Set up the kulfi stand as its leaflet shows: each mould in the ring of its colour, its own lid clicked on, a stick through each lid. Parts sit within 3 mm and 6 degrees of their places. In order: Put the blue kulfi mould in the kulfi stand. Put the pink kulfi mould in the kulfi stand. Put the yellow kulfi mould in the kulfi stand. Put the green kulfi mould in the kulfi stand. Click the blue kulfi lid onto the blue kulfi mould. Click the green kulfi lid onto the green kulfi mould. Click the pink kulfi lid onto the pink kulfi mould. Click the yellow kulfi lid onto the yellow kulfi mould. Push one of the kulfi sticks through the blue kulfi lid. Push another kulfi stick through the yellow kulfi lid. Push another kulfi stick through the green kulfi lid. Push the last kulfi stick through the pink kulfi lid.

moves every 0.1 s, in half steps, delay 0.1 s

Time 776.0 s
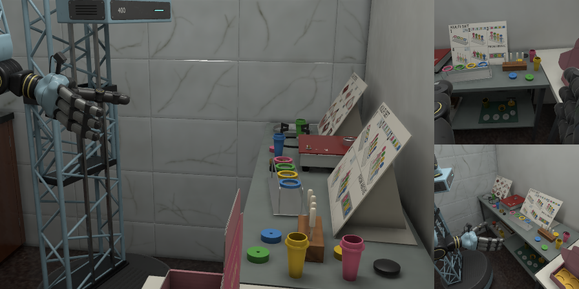C515 R435556531595528487482513402153t500408676i530590678m500590678r470590678e357422545

hold
Ri500503499r500503499
Ri500513494r500513494
Ri500520490r500520490
Ri500528483r500528483
Ri500521485r500521485
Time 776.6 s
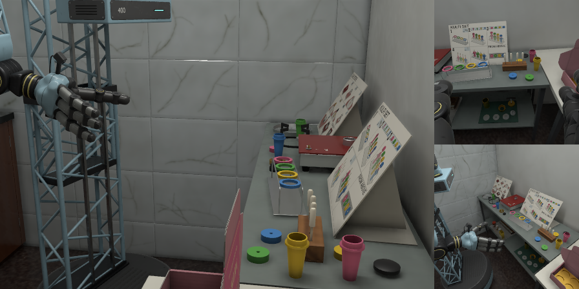C515 R435555531595528487482513402153t500408676i530606671m500590678r470606671e357422545

Ri500511491r500511491
Ri500505496r500505496
hold
Ri500507494r500507494
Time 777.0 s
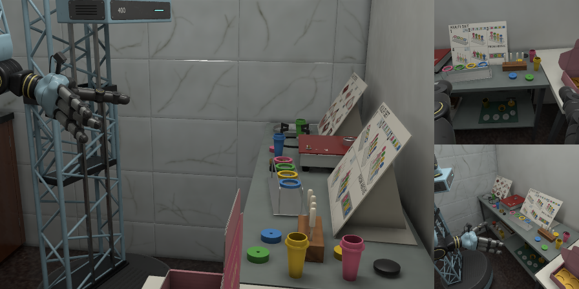C515 R435555531595528487482513402153t500407676i530619662m500590678r470619662e357422545

R508502507504498503500t500504500m500497500
R518504516509496505500t500507500i500503497m500493500r500503497
R534506530518494509500t500510500m500490500
R546510542523492516500t500510499m500490499
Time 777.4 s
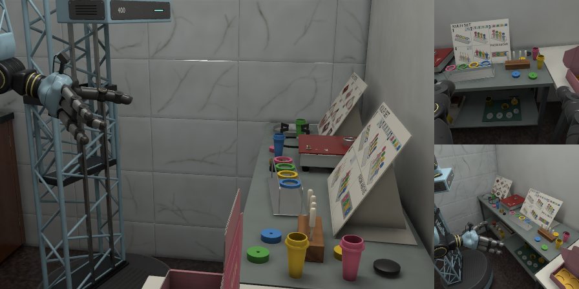C515 R438556533595530489484517403149t500413676i530624658m500584679r470624658e359421544

R556512549527490520500t500509499m500490499
R560512552526488523500t500508500m500490500
R560512552524486524500t500507500m500490500
R560512552523484525500t500506500m500489500
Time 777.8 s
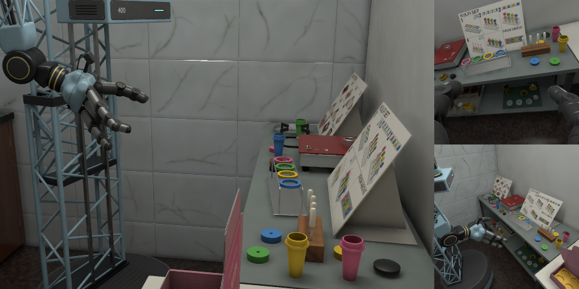C515 R449559543590544503487533406125t500424676i530625657m500571678r470625657e373415541

R560512552521484526500t500507500m500489500
R561512551517482527500t500507500m500489500
R560512551514482529500t500508499m500489500
R562514552512482530500t500508499m500489500
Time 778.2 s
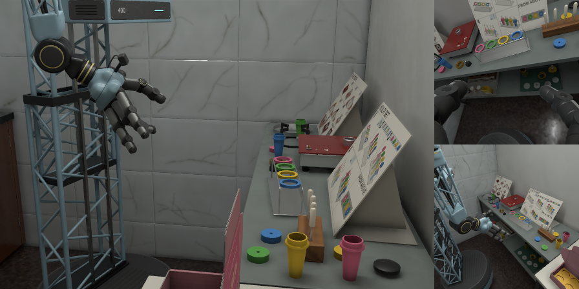C515 R461562554579558519490544410104t500431676i530625657m500558678r470625657e393408539

R562512552510482531500t500509500m500488500
R562512552508480532500t500509500m500488500
R562512552505480533500t500510500m500488500
R563514554502480532500t500509500m500495500
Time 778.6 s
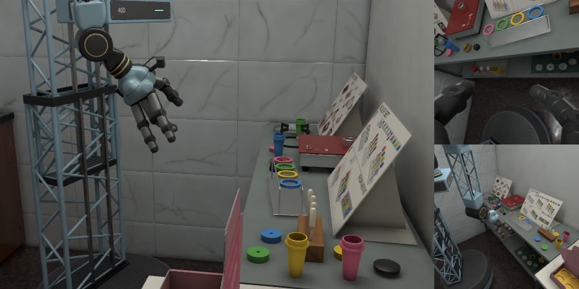C515 R472565565562571533492548412080t500441676i530625657m500544678r470625657e417401542

R563514554498482529500t500509500m500495500e619476537
R560512553496482529500t500510500e610478541
R560512556492482530500t500511500m500497500e597480543
R565512558489482529500t500507500m500499500e595484546
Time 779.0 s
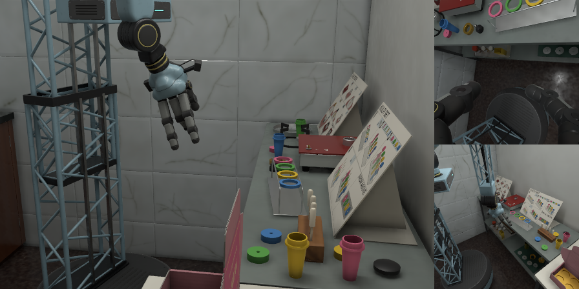C515 R484568577541583539493545411063t500452676i530625657m500538678r470625657e442397549

R566514560486482527500t500505499i500498502m500489498r500498502e591488548
R560514558484484523500t500501500i500501500m500499500r500501500e589492549
R556514558483486521500t500503500e592494554
R551512556484488517500t500504500e586496557
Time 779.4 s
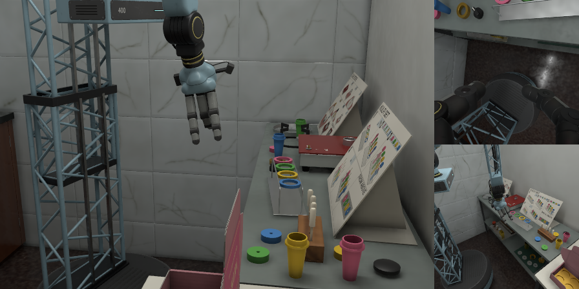C515 R497572589521592534497535406053t500457676i530625657m500533677r470625657e460394558

R548512555482490513500e580498557
R543512555481492511500e583498563
R548514564480492509500
R555516576477492507500
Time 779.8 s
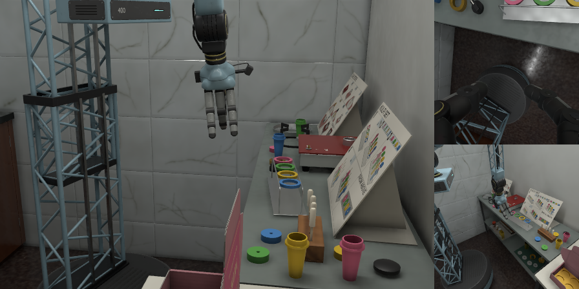C515 R506574599510597523500523403052t500461676i530624657m500536678r470624657e477394570

R560518585474494501500e575520562
R557518588474496497500e564530547
R553520590476496491500e555544527
R553520590479498488500e549558510
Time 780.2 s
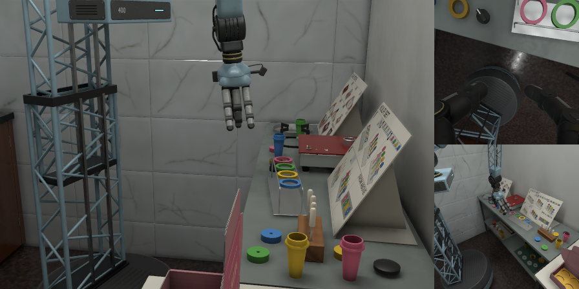C515 R518578616509599506504506400052t500461676i530624657m500536678r470624657e493397583

R554520592483500482500e544570499
R553520590485504478500e546578498
R552522591491504476500
R552522591494504474500
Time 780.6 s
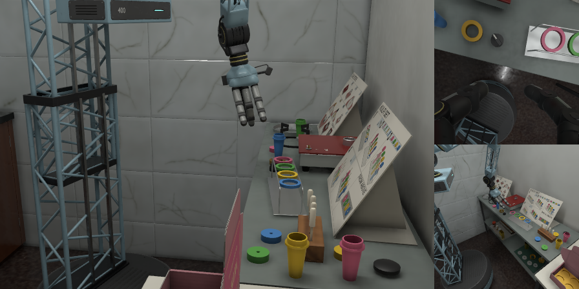C515 R529582635521598494503493400052t500461676i530624657m500536678r470624657e504410587

R551522589496504473500
R551522589497504470500
R551522589501502469500e542598518
R550524587503502470500e538602524
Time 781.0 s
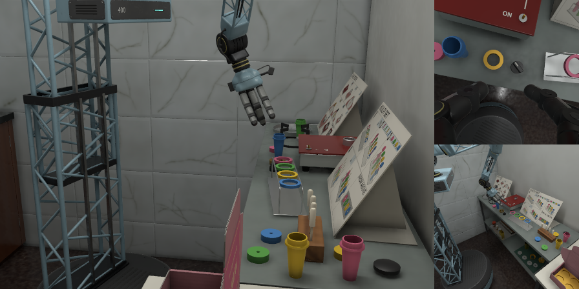C515 R540587653539592490499490401052t500461676i530624657m500536678r470624657e514427591

R551522584505500469500e535598528
R552524586507500468500
R546522580506498471500
R538520566506498475500
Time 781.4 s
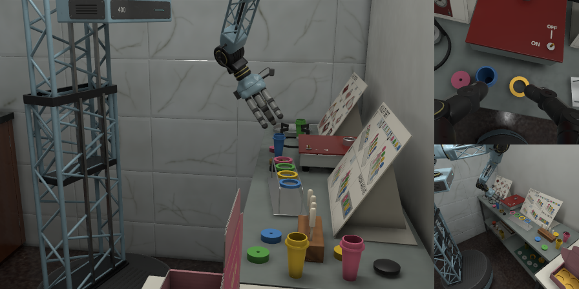C515 R551591671557582493497494400052t500461676i530624657m500536678r470624657e522446598

R529514548506496480500
R519510531504498485500
R509506515503498492500
hold
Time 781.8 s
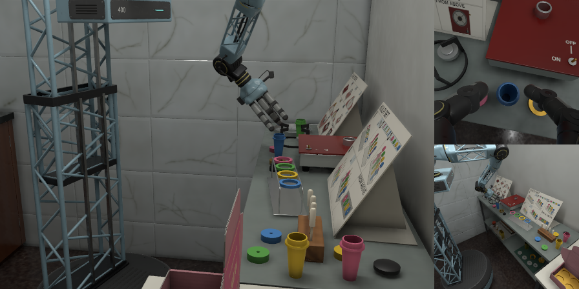C515 R556594681566575497498497400052t500461676i530624657m500536678r470624657e525458604

hold
R499500498
hold
R501504497
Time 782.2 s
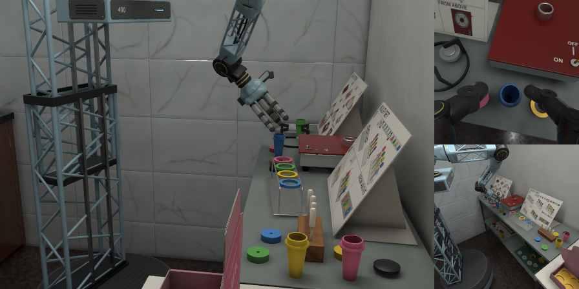C515 R556594681567575498499498400052t500461676i530624657m500536678r470624657e525459604

R503518488499500498500
R505534482
R502548486
R502550495
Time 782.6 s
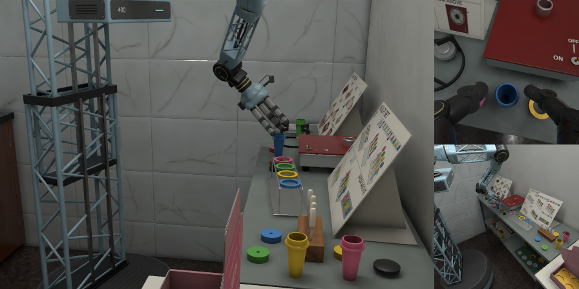C515 R557598679567574497499497400052t500461676i530624657m500536678r470624657e525462604

R497542499
R500526500
hold
hold
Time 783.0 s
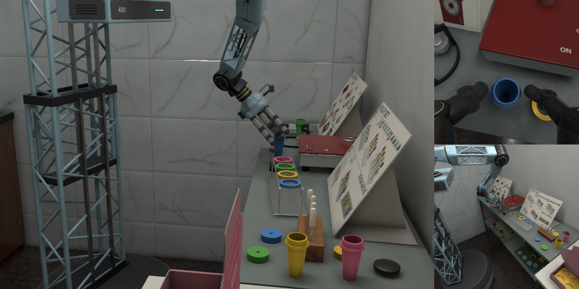C515 R557606679567574497499497400052t500461676i530624657m500536678r470624657e525469604

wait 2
Rt500502500m500498500
Rt500504500m500495500
Rt500504500
Rt500504500m500495500
Rt500504500m500495500
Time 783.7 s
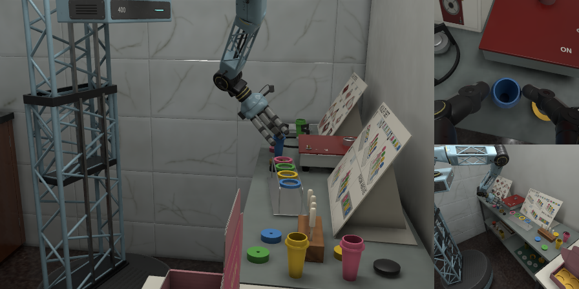C515 R557606679567574497499497400046t500464676i530624657m500532678r470624657e525469604

Rt500504500m500495500
Rt500504500m500495500
Rt500500501m500499500
Rt500502499i500499500m500495498r500499500
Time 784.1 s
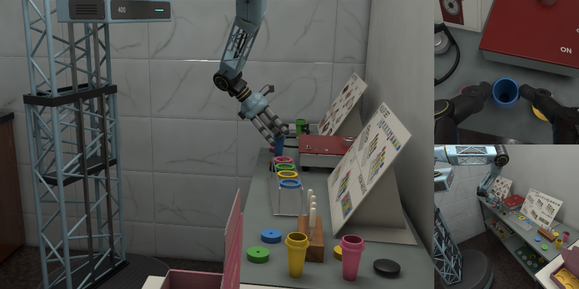C515 R557606679567574497499497400038t500467676i530624657m500528678r470624657e525469604

Rt500505498i500496504m500491497r500496504
R500496500t500508498i500492507m500489497r500492507
R500478500i500492506r500492507
R498452496500502500500i500491506m500489497r500491506
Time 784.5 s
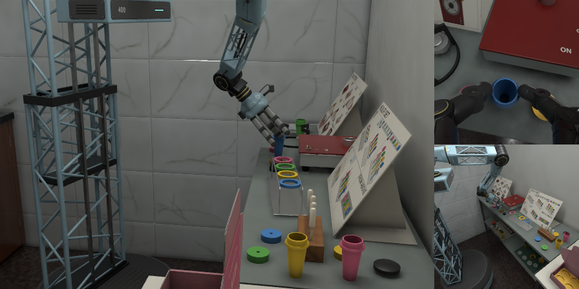C515 R557605679567574497499497400036t500468675i530618663m500526677r470618663e525469604

R497424488500506500500t500508498i500493505r500493505
R495408476500508500500i500492505r500496503
R492410451500510500500i500492505
R489424425500512500500e464426437
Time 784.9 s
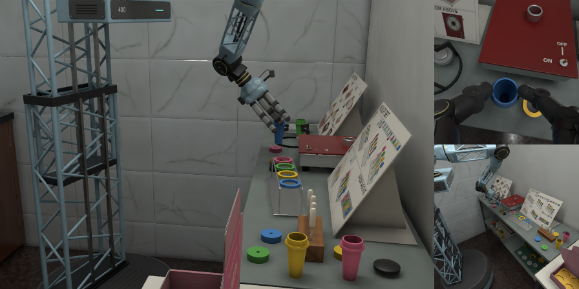C515 R556589675567574495495498400035t500468676i530607670m500526678r470607671e524457601

R484448406500514500500i500494503
R484470395500514500500
R482486391500514500500i500495502
R481494390500514500500i500495502r500499500
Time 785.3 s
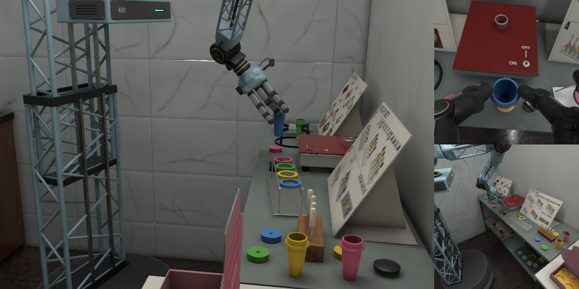C515 R554580656566574489486498401035t500468675i530600674m500526678r470608670e516444588

R480498388500514500500
R482496387500516500500i500497501
R481496390498516501500r500496502
R481496390498514501500r500494504
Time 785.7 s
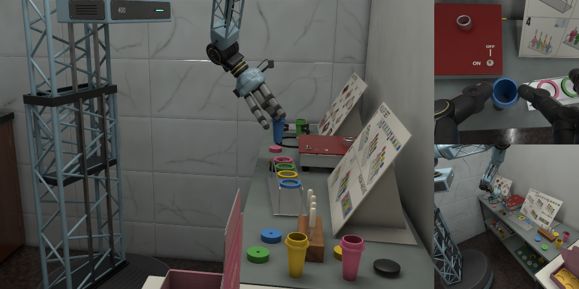C515 R550579633565574482475498403035t500468675i530596676m500526678r470607671e505439573

R481498390500514500500
R480498388500516500500e432482441
R483496389500514500500r500500499e433478447
R483494389498514501500
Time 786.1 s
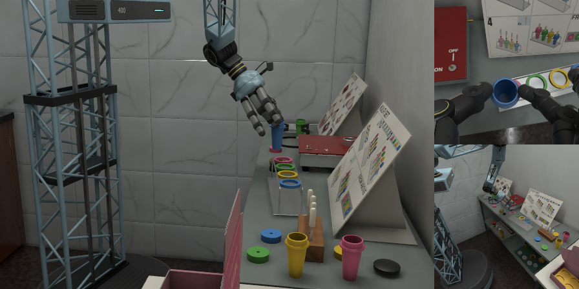C515 R546579610562574475465498406035t500468675i530595676m500526678r470601674e492434562

R481496390498512501500r500500499
R480496392500512500500r500496502
R483496398500510500500r500494503
R485496412500508500500
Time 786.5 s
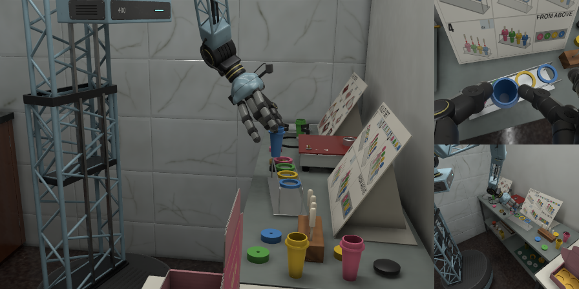C515 R542578587560574470457498410035t500468675i530595676m500526678r470599674e479428553

R489498439500506500500
R493498461
R498500481
R499500494
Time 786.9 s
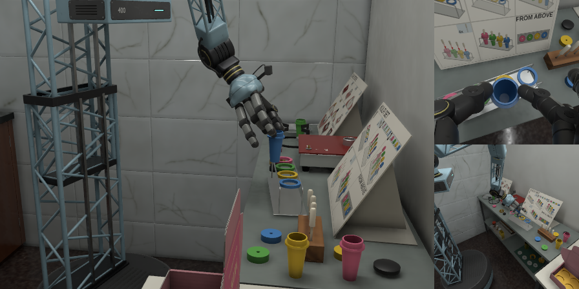C515 R541577575559574468454498411035t500468675i530595676m500526678r470596676e471425549

hold
hold
R505500482
R512500464
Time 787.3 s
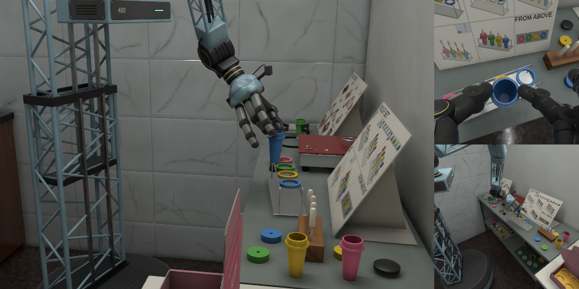C515 R541577575559574468454498411035t500468675i530595676m500526678r470596676e471425548

R520500440
R524504429
R526514424
R523530432
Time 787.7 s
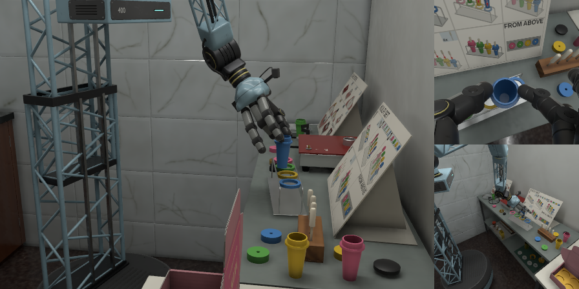C515 R545578562558574468454498411035t500468675i530595676m500526678r470596676e468424547

R515552453
R507572477
R502580495
R500576500
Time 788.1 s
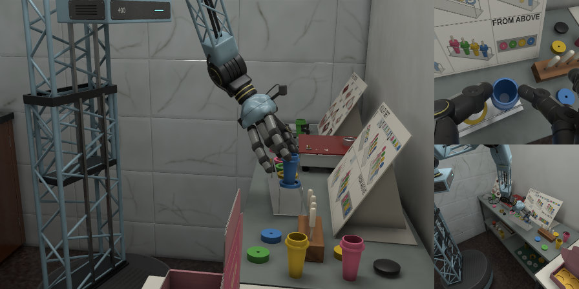C515 R548590554559575468455498411035t500468675i530595676m500526678r470596676e467433544

R499558503
R498540501
R498526501
R498520501
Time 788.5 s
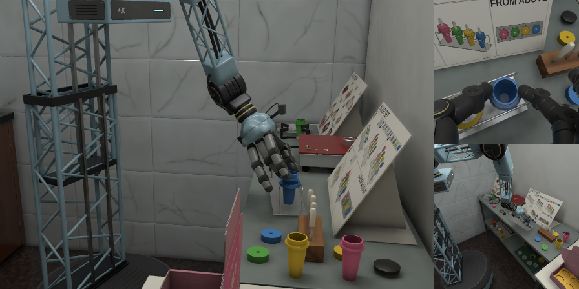C515 R548601554559574468454498411035t500468675i530595676m500526678r470596676e469445542

R500512500
R500504500
hold
hold
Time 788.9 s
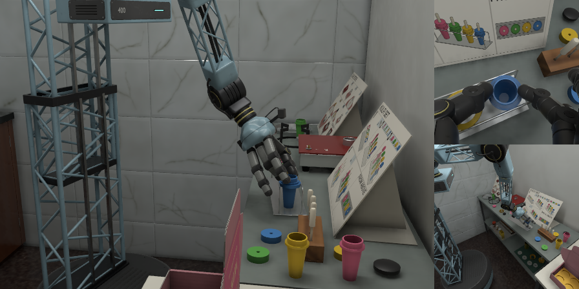C515 R548603554559574468454498411035t500468675i530595676m500526678r470596676e469448542

R498500501500502500500t500506499m500492498r500499500
Rt500502500m500497500
Rt500499500m500501500r500501500
R500500500500502500500r500501500
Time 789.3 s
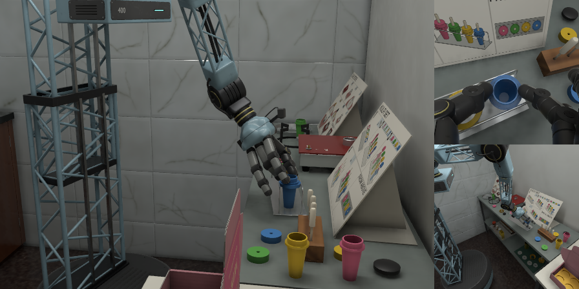C515 R548603554558574468454498411037t500468676i530595676m500527678r470595676e469448542

Rm500500499
R501496502t500499500m500501500
R500478500t500497500m500503500
R502456495t500493500i500510495m500508500r500509495
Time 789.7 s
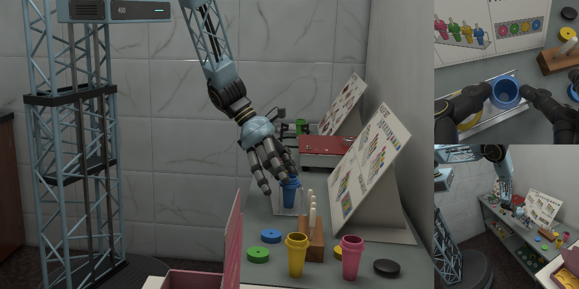C515 R548603554558574467453498412039t500466676i530595676m500529678r470596676e469448542

R507436472499502498500t500494500i500516491r500517490
R510430447499504498500t500497500i500517490m500505500r500517490
R517444415499506498500i500515490r500516489
R519466396499506498500i500511492r500513490
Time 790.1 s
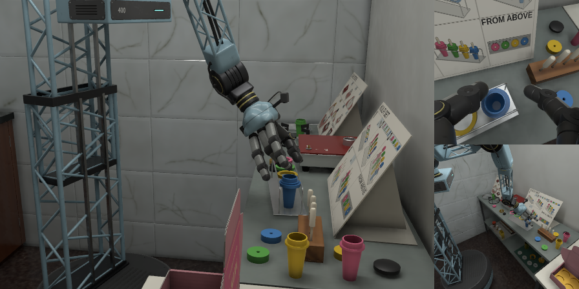C515 R549590546558574465451498413052t500461676i530611667m500536678r470612667e466437543

R521484386498506496500i500509494r500510492
R521492384496506497500i500506496
R521496386496506497500i500505496
R522496388498506496500r500501499
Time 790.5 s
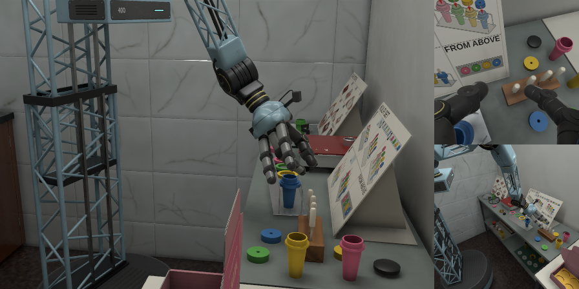C515 R554587523558572462447497415052t500461676i530622659m500536678r470624658e462435541

R521496386498506496500r500501499
R521496384498506496500
R522498386496506497500
R522498388496506497500
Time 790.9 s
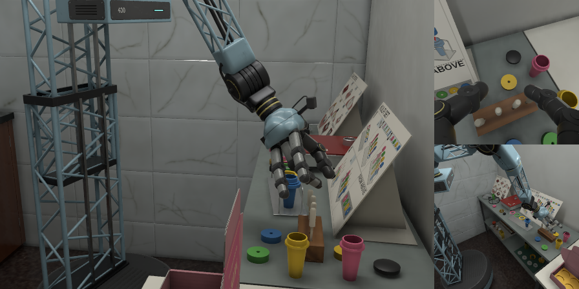C515 R559587499558570459444498417052t500461676i530625657m500536678r470624657e459439538

R520502389496506497500
R519512390498506496500
R517530404498506496500
R513544425
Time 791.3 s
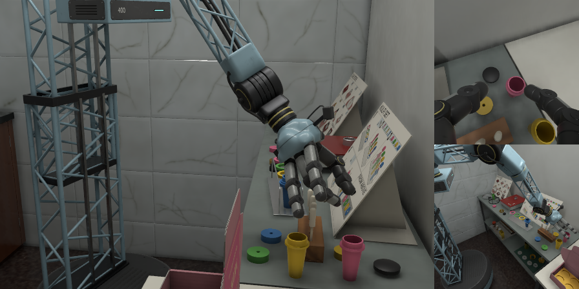C515 R564588476558569456441498419052t500461676i530625657m500536678r470625657e459448537

R508546456497504499500
R504538480
R502522499
hold
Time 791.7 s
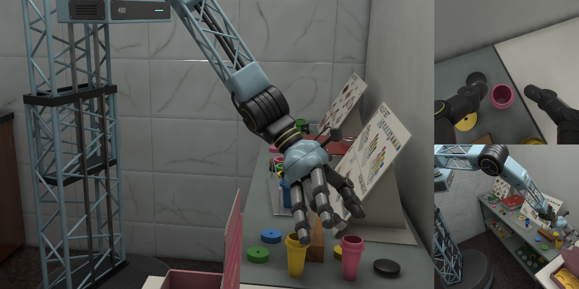C515 R565596468557568454439498421052t500461676i530625657m500536678r470625657e460461537

hold
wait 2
R500500500
R503508501
R509520500
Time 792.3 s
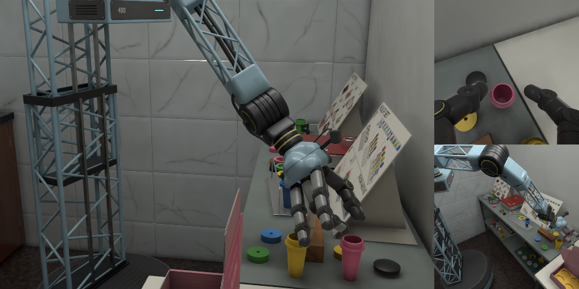C515 R565597468557568454439498421052t500461676i530625657m500536678r470625657e460462537

R512532501
R507538501
R501536502
R500526500
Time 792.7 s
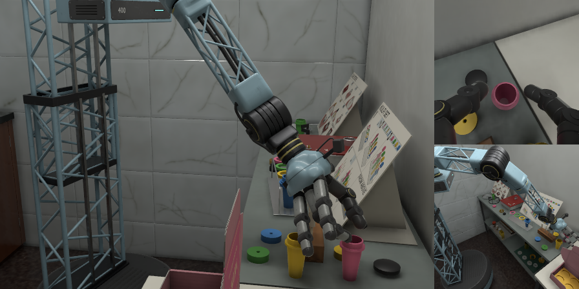C515 R567603468557568454439498421052t500461676i530625657m500536678r470625657e462468538

R500514500
hold
hold
hold
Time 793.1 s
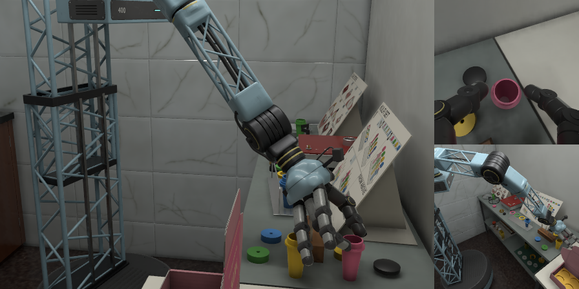C515 R567606468557568454439498421052t500461676i530625657m500536678r470625657e462472538

hold
Rt500503500m500497500
Rt500505500m500495500
hold
Rt500505500m500495500
Rt500505500m500495500
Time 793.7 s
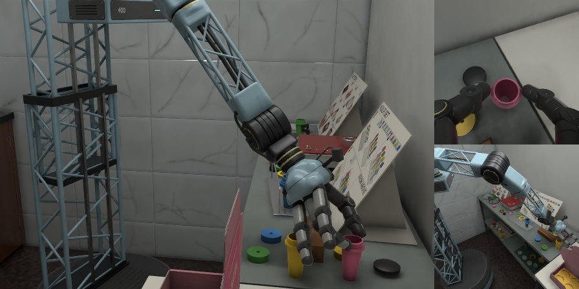C515 R567606468557568454439498421044t500465676i530625657m500532678r470625657e462472538

Rt500505500
Rt500505500m500495500
Rt500501499i500499501m500497499r500499501
Rt500504499i500495504m500492498r500495504
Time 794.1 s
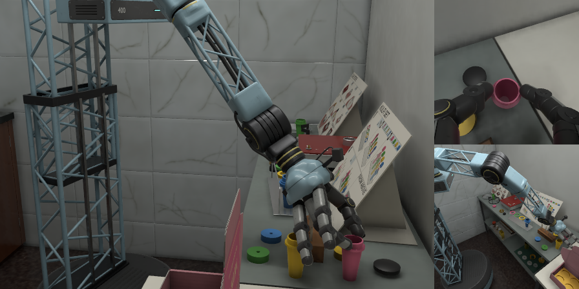C515 R567606468557568454439498421037t500469676i530625657m500529678r470625657e462472538

Rt500506498i500493506m500488496r500493506
R500490500t500507498i500492506r500492506
R501470502t500508498i500492506m500489497r500492506
R502442510i500492506r500492506
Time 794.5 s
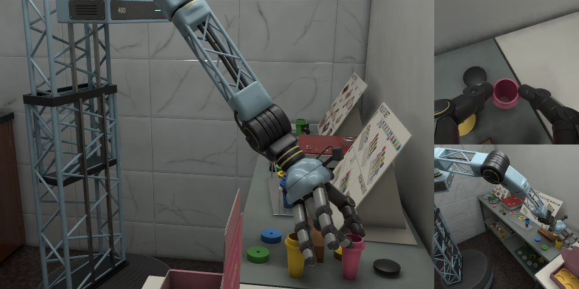C515 R567605468557568454439498421035t500469676i530617663m500527677r470617663e462471538

R504420527i500492505r500492505
R506420555500498500500i500492505m500489497r500492505
R511434579i500492505r500492505
R513456598i500492505r500492505
